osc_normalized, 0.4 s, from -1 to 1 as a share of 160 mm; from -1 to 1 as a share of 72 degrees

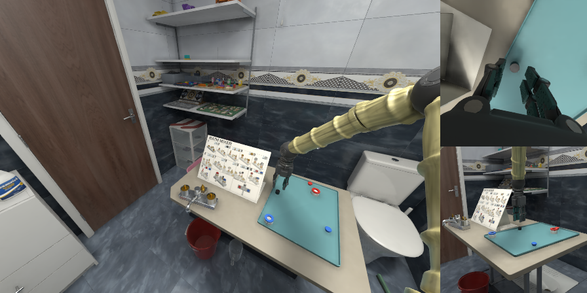R 763 -346 82, 1 0 -100, -36 -93 -1, 41. Base. Camera 141 -1 703, 86 0 -51, 0 -100 0

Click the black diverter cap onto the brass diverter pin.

[-0.013, -0.005, -0.157, 0.000, 0.000, 0.000, 0.27, 0.000, 0.000, 0.000]
